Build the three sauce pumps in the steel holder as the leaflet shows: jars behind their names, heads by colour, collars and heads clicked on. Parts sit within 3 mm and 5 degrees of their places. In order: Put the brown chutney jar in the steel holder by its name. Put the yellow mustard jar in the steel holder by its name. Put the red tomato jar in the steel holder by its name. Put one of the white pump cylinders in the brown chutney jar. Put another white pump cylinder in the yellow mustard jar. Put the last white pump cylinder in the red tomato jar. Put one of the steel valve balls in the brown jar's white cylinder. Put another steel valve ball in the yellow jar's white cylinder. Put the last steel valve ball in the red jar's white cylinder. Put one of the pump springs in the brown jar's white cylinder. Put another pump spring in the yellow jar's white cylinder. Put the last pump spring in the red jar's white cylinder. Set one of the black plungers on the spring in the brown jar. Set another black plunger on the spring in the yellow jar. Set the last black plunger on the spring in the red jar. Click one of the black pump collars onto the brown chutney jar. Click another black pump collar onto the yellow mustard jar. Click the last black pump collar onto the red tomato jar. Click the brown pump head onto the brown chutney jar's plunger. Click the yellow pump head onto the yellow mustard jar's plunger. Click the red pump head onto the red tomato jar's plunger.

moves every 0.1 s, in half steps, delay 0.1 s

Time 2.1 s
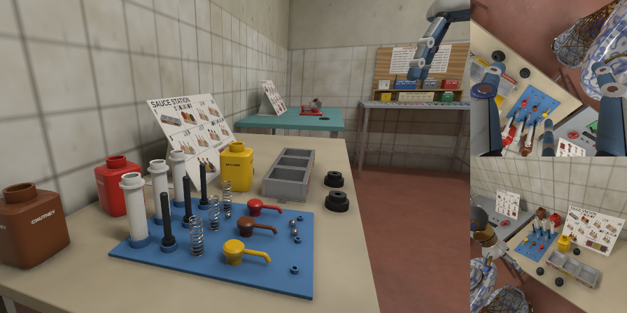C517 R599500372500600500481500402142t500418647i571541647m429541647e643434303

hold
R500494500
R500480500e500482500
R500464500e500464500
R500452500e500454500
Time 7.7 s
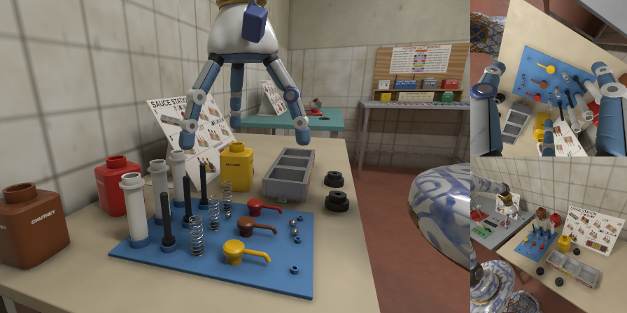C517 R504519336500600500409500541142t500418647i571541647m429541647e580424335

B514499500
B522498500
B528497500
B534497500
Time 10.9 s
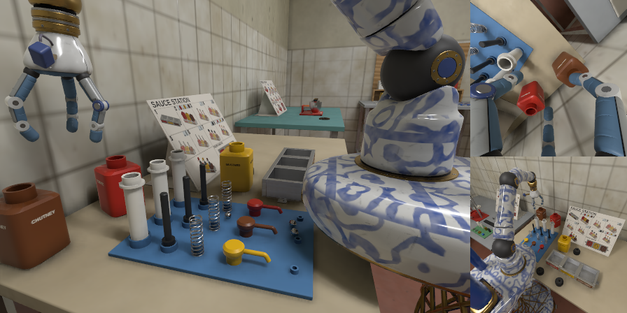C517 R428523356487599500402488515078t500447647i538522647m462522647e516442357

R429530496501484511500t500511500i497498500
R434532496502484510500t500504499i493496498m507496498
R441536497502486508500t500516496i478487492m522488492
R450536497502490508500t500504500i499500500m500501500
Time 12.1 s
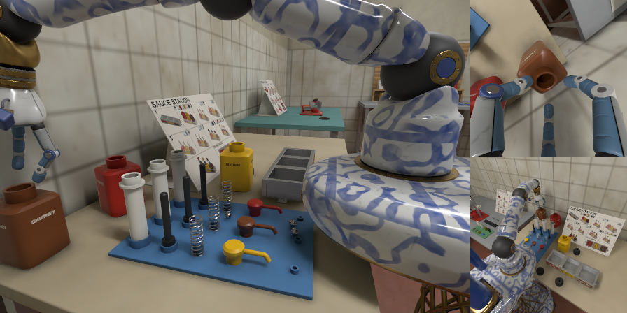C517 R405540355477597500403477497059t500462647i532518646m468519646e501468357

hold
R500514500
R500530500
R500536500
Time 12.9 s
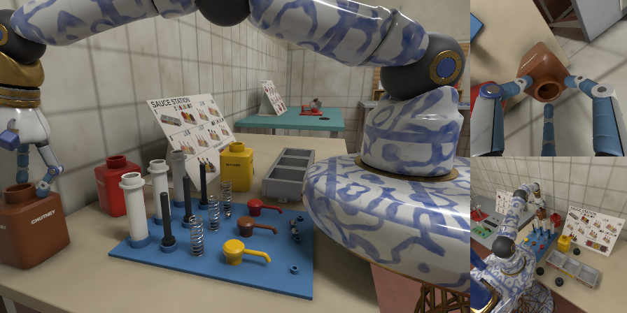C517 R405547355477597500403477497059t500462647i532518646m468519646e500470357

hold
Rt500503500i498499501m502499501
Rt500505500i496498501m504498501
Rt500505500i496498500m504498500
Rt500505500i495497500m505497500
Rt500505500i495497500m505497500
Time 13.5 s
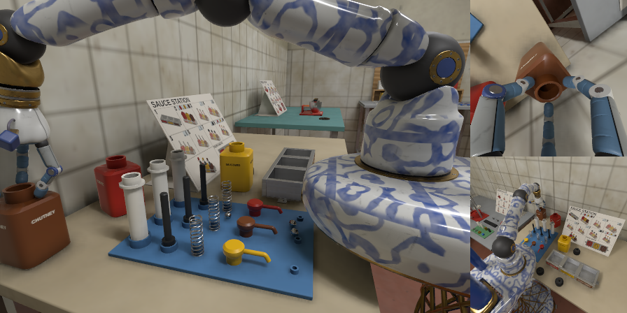C517 R405547355477597500403477497052t500466647i530517647m470517647e500470357

Rt500505500i495497500m505497500
Rt500505500i495497500m505497500
Rt500500499i499500500m502499500
Rt500505498i493496497m507496497
Rt500511496i486492494m513492494
Rt500515495i482489492m517490492
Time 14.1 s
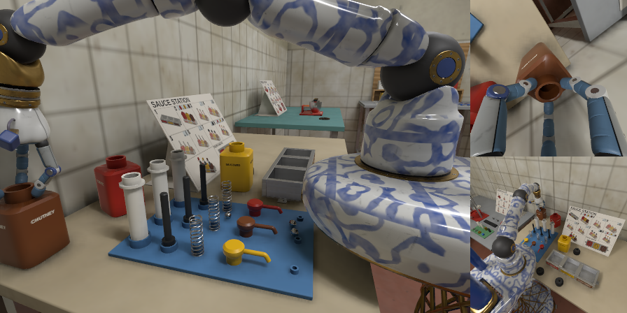C517 R405547355477597499403477497043t500470646i525515647m475515647e500470357

R501496502i483490492
R501492502
R500474500
R503454501
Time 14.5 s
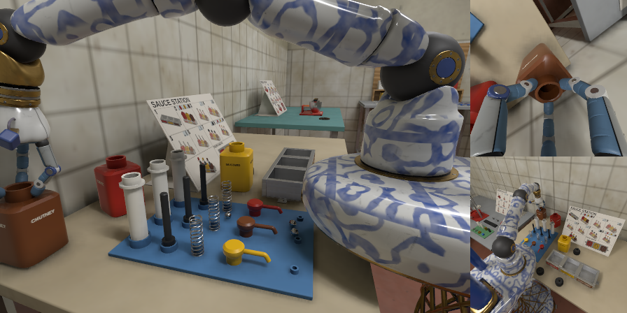C517 R405547355477597500403477497040t500472646i524514646m476514646e500470357

R509430505
R517410512
R527402520
R539406530499500498500
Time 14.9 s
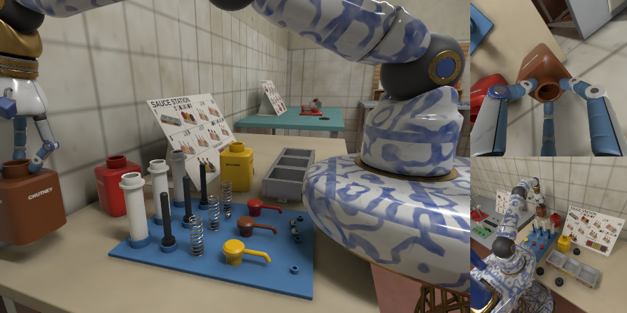C517 R407533356477597499403477497040t500472646i524514646m476514646e503463358

R552416540
R562424550
R571434557
R578444562499502498500
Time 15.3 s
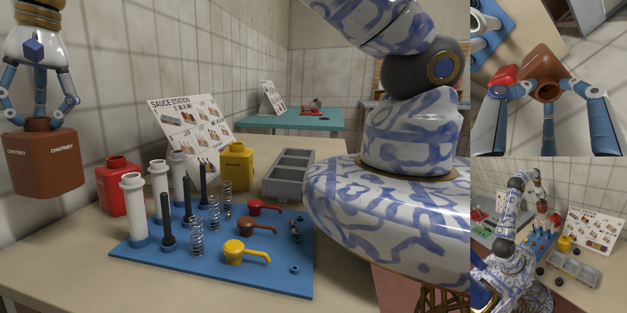C517 R417516364477597499403477497040t500472646i524514646m476514646e513446362

R585456566
R588464569
R591470570
R592476573501502497500
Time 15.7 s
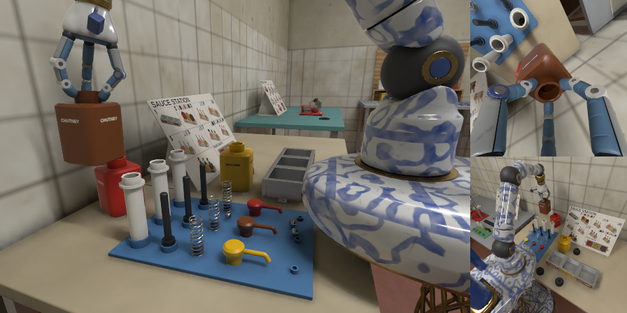C517 R434506377476597499403476498040t500472646i524514646m476514646e529431367

R595484574
R596488576
R597492578
R599496577
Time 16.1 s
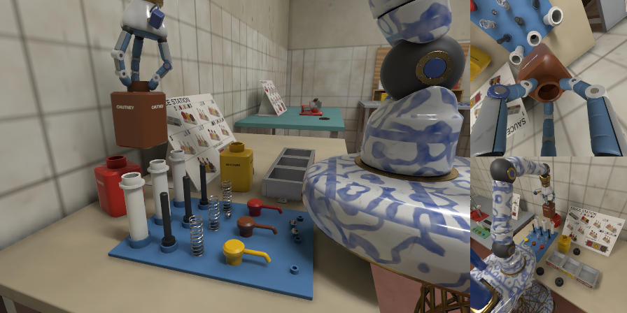C517 R453502392477597499403477498040t500472646i524514646m476514646e545422370

R599500577
R600504579501502497500
R600506579
R600508579499502498500
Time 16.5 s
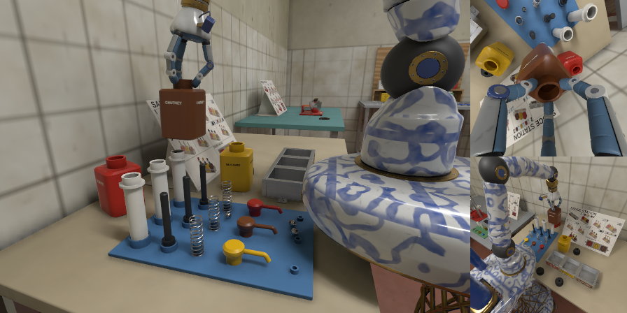C517 R474502408477597500403477499040t500472646i524514646m476514646e558418371

R599508577
R599510577
R599510577
R599510577502502499500
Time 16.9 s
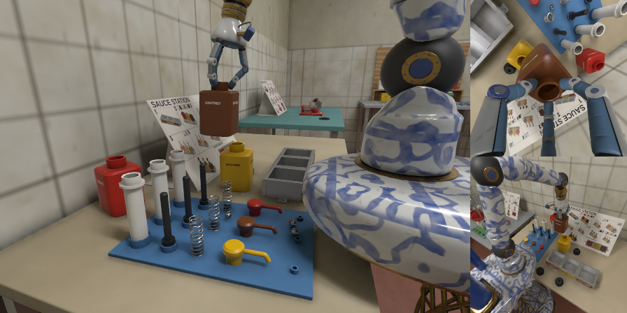C517 R495503425477597499403477499040t500472646i524514646m476514646e566416371

R596512576
R595514574
R592516573
R592518572499502498500
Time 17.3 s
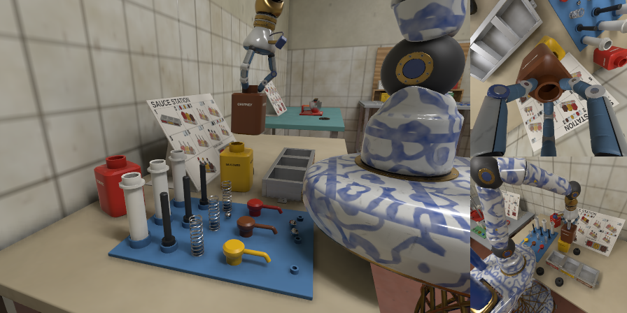C517 R516506441476597500403476500040t500472646i524514646m476514646e569416374

R591520570i485490493
R589520571
R588524569
R585528568
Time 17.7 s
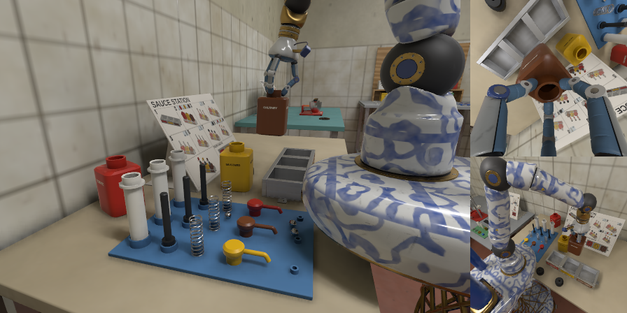C517 R535510455477597499403477501040t500472646i524514646m476514646e568418382

R583534567502502499500
R578540562
R567550552
R553558541
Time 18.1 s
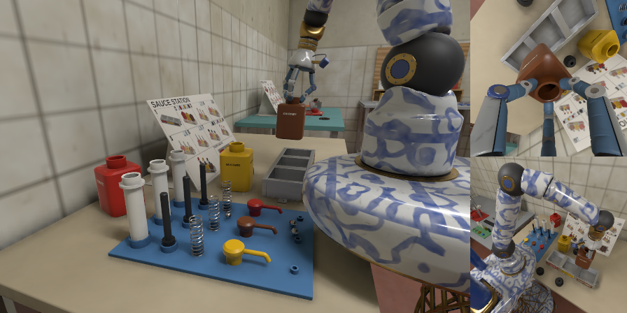C517 R553518469476597500403476501040t500472646i524513646m476514646e567423395

R531554523
R513542509
R502522499
R499508498
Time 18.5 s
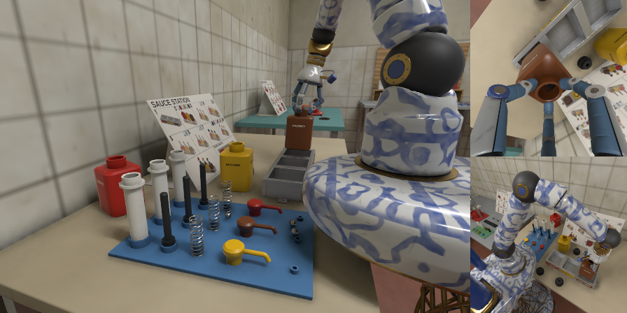C517 R561529475477597500403477501040t500472646i524513646m476514646e567427404

hold
hold
hold
hold
R495504509502502495500
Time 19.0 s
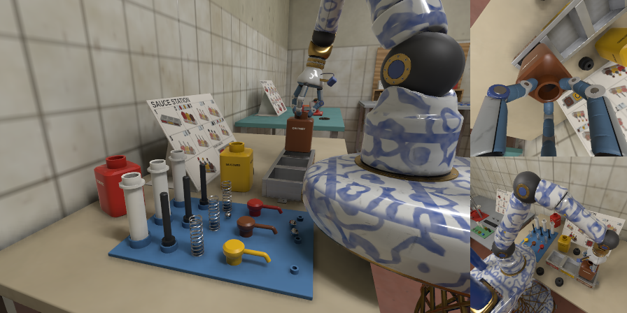C517 R561530475477597500403477501040t500472646i524513646m476514646e567428404

R493510517503504492500
R493518512
R499522503
R502526499
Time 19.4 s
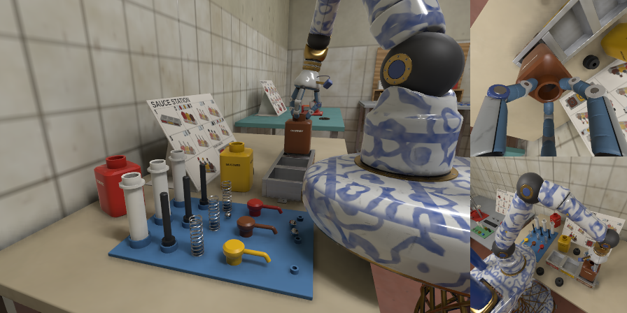C517 R560533477480598501402480503040t500472646i524513646m476514646e565429406

R500530500
R500542500
R501552502e488522526
R500548500e489520523
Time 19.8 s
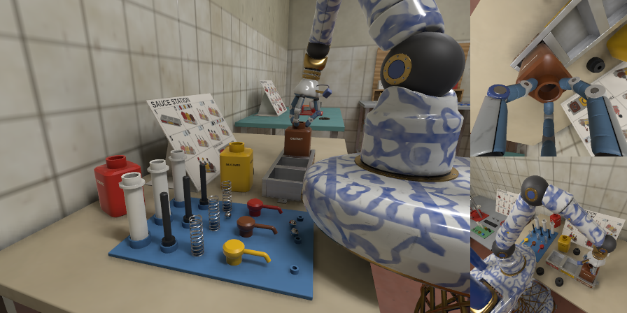C517 R560541477480598501402480503040t500472646i524513646m476514646e565431409

R499534498
R502516499
hold
R500504500499500498500
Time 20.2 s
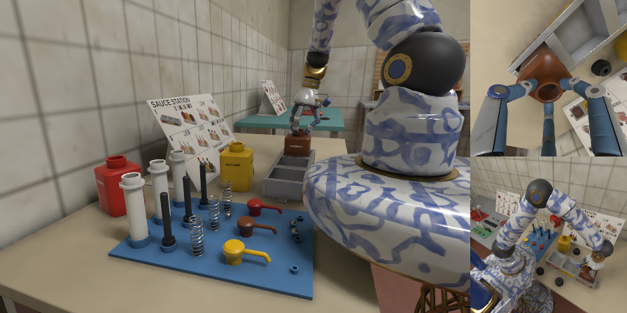C517 R560546477480598502402480503040t500472646i524514646m477514646e563434412

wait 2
Rt500510496i488492495m511492495
R500502500t500503499i496497499m504497499
Rt500499500i501500500m499500500
Rt500499500i501501500m499501500
Rt500498500i501501500m499501500
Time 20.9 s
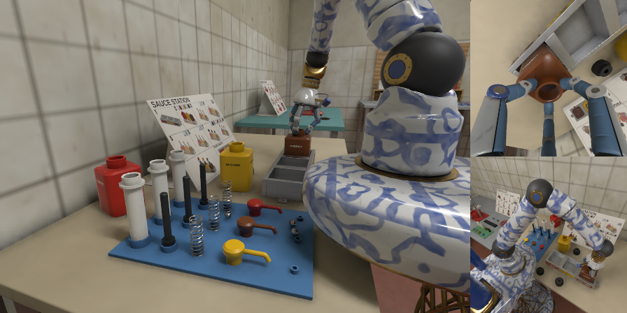C517 R560546477481598501402481503042t500471646i526514646m476515646e563434412

R497498499t500498500i501501500m498501500
R499480498t500494500i505503500m495503500
R496458495t500493500i506503500m493504500
R474444479499500498500i505503500m494503500
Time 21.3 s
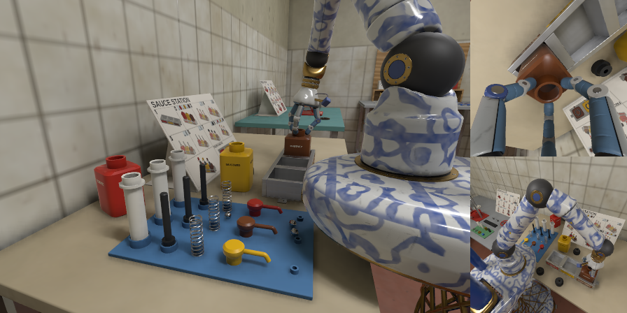C517 R560545477481598501402481503048t500468646i528516646m473516646e563434412

R449444458500500496500
R426458438498500492500
R411472425498500492500
R401484418498500490500
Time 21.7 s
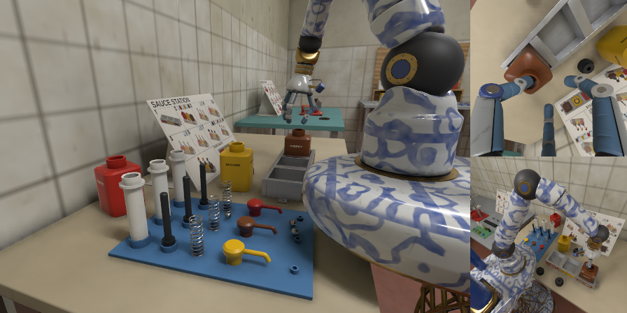C517 R550535469484599502401484503059t500462646i532519646m467519646e561427400

R398490416499500489500
R397494414498502490500
R397498414498502490500
R399504417498500490500
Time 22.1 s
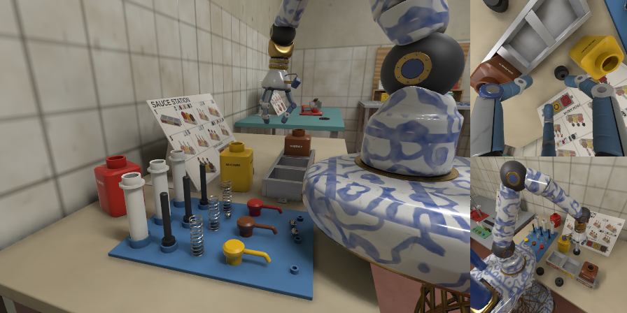C517 R529532452491600501400491504060t500462646i533519646m467519646e556422387

R402510420498500490500
R415518428498500492500
R430528442499500494500
R457536465e461516492
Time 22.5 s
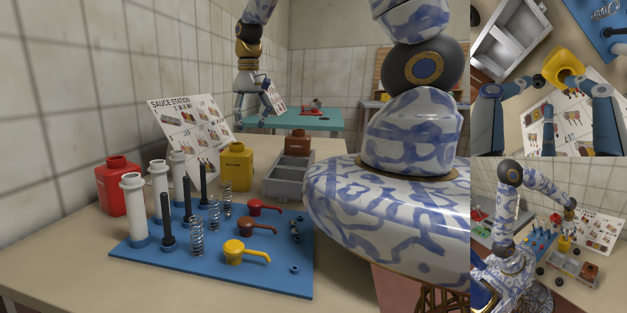C517 R509534435499600500400499504060t500462646i533519646m467519646e548423381

R482538484
R496524495
hold
hold
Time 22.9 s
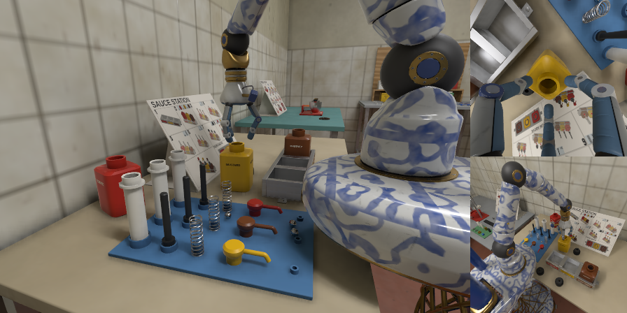C517 R503541430500600500400500505060t500462646i533519646m467519646e542426380

hold
hold
R499514507
R498528510
R497534508
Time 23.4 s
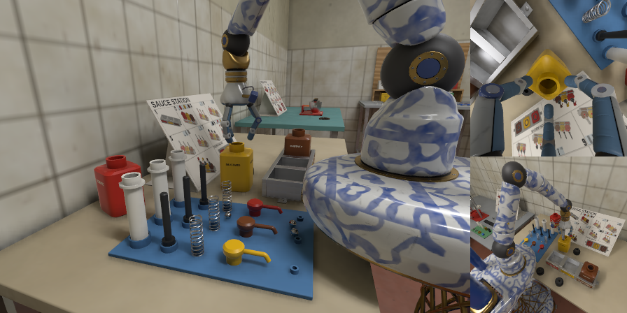C517 R503542431500600500400500504060t500462646i533519646m467519646e541426381

R499530503500502500500
R500518500
hold
hold
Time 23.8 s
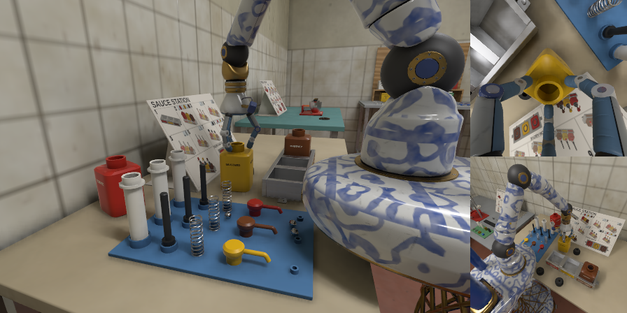C517 R503548432500600500400500505060t500462646i533519646m467519646e538429384

hold
Rt500505500i496498500m504497500
hold
Ri496498500
Rt500505500i496498500m504498500
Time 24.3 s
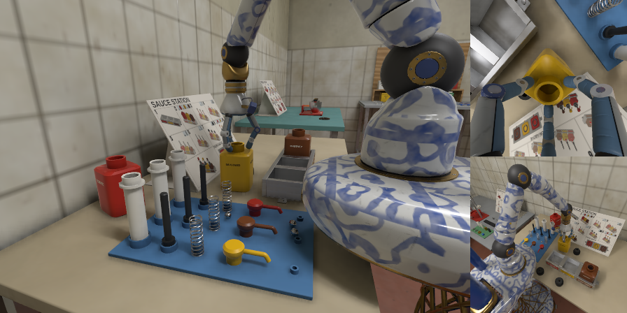C517 R503548432500600500400500505053t500466646i530517646m470517646e538429383

Ri496498500m504498500
Rt500504500i496498500m504498500
Rt500505500i496498500m504498500
Rt500499500i496497500m504498500
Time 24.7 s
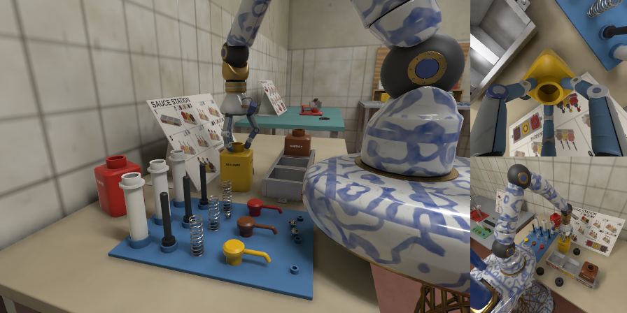C517 R503548432500600500400500505043t500471647i526515647m474515646e538429383

Rt500501500i500499500m501500500
Rt500505498i493496497m506496498
Rt500512496i487493495m512493495
Rt500515495i483490493m516491493
R500498500i484490493m516491493
